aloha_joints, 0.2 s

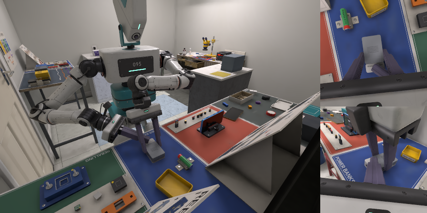R joints 14 56 -27 124 -106 33 -20, 482 -107 37, 56 75 -35, 81 -59 2, 0. L joints 80 -8 -76 73 -125 98 77, 520 -99 27, 36 2 -93, 4 -100 -1, 55. Torso joints 272. Base. Camera 939 -283 457, -78 41 -48, 48 88 -1
[1.401, -0.134, -1.322, 1.281, -2.179, 1.711, 1.340, 0.43, 0.245, 0.969, -0.472, 2.162, -1.842, 0.572, -0.340, 0.00, 0.272, 0.000, 0.000, 0.000]

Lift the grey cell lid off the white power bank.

[1.410, -0.132, -1.306, 1.274, -2.165, 1.713, 1.329, 0.36, 0.261, 0.965, -0.493, 2.149, -1.862, 0.626, -0.315, 0.00, 0.271, 0.000, 0.000, 0.000]
